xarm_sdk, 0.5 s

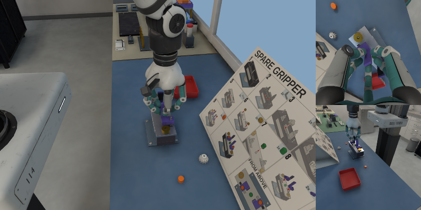R 408 222 137, 0 0 -100, -10 100 0, 28, tips 0 -21 146, 20 -6 147, 13 18 147, -13 18 146, -21 -7 147. Camera 364 -261 548, 4 77 -64, 100 -6 0
arm.set_servo_cartesian([408.2, 222.5, 137.5, -179.9, -0.1, -174.3])
arm.set_gripper_position(149)
arm.move_thumb(0.0, -21.5, 146.5)
arm.move_index(20.0, -6.2, 146.9)
arm.move_middle(12.6, 17.7, 146.5)
arm.move_ring(-13.3, 18.0, 146.4)
arm.move_little(-21.1, -6.9, 146.8)

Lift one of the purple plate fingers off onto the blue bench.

arm.set_servo_cartesian([408.1, 222.4, 137.6, -179.9, -0.1, -174.3])
arm.set_gripper_position(54)
arm.move_thumb(0.0, -11.8, 146.5)
arm.move_index(12.5, -4.0, 146.7)
arm.move_middle(7.3, 10.2, 146.7)
arm.move_ring(-7.6, 10.9, 146.6)
arm.move_little(-14.0, -4.3, 146.5)
